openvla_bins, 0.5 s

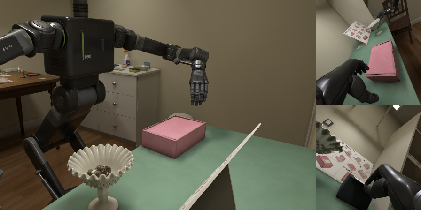R -276 225 433, 74 61 -29, 43 -76 -49, 0, tips 15 40 124, 17 52 125, 6 43 67, -10 40 59, -21 39 54. L 157 -19 1074, -4 98 18, 11 -18 98, 75, tips 15 -1 125, 21 -92 125, 4 -92 125, -12 -92 122, -28 -92 108. Base. Camera 1209, 3 -96 -29

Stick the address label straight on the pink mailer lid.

132 95 118 128 128 128 0 128 128 128 128 128 128 128 129 126 128 129 127 128 129 126 128 128 128 128 128 128 126 128 116 128 128 139 128 128 140 128 128 142 128 128 141 130 128 128 128
